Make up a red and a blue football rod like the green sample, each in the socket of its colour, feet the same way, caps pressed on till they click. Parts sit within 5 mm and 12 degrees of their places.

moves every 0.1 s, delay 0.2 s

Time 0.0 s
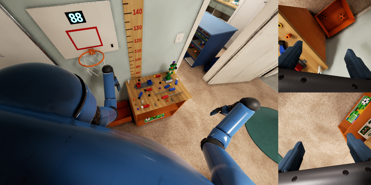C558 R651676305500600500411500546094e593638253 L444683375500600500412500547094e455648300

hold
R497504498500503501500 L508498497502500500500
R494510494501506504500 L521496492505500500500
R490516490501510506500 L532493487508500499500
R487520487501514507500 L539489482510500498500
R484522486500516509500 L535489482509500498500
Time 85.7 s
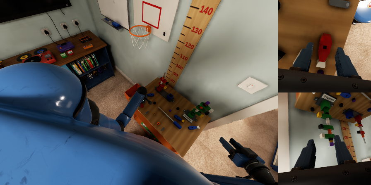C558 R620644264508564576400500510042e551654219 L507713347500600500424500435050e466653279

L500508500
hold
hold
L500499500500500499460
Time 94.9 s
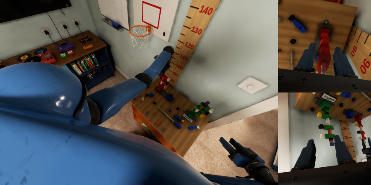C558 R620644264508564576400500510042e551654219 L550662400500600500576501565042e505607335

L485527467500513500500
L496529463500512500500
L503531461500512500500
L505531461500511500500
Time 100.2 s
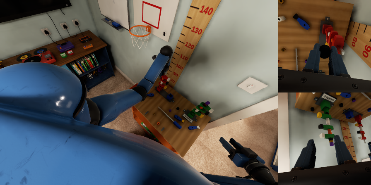C558 R620644264508564576400500510042e551654219 L549649390506599509577490563023e500624324

L512502506496498503500
L505505502498499501500
hold
hold
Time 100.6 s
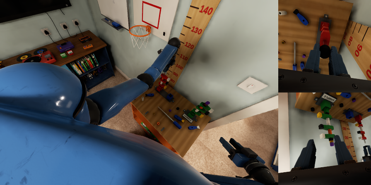C558 R620644264508564576400500510042e551654219 L557645395500600500575500567023e509605333

hold
L500507500
L500514500
L500517500
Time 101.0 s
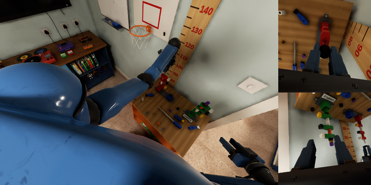C558 R620644264508564576400500510042e551654219 L557646395500600500575500567023e509605333

L500516500
L499510499
hold
hold
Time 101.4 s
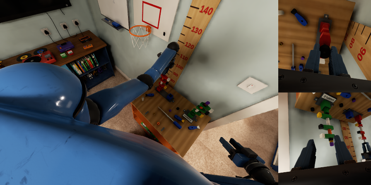C558 R620644264508564576400500510042e551654219 L557653395500600500575500567023e509606332

L500499500
L500501500
L500508500
L500516500500500500517
L500514500
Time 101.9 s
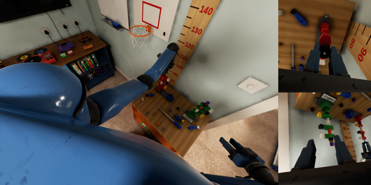C558 R620644264508564576400500510042e551654219 L557654395500600500575500567023e509607332

L500507500
L500502500500500500500
hold
hold
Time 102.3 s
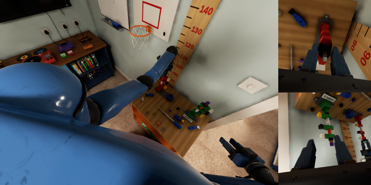C558 R620644264508564576400500510042e551654219 L557659395500600500575500567037e508608332

hold
L500500500
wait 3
L492496509
L482493517500499500500
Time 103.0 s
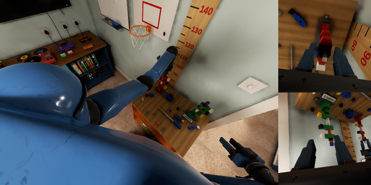C558 R620644264508564576400500510042e551654219 L557659395500600500575500567040e508607332

L471498516500495500500
L462507509500491500504
L457515498500487500500
L457521487500486500500
